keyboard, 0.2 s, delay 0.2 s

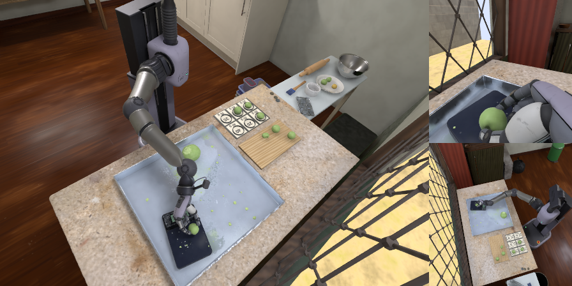R 7 779 202, 54 65 -53, -70 0 -71, 16, tips 12 19 104, 12 58 105, 5 37 59, -8 34 53. Base. Camera 863, 8 81 58, 99 -10 0

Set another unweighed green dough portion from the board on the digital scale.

> f6 z4 thumb 0 -6 1 index 0 7 0 middle 0 0 1
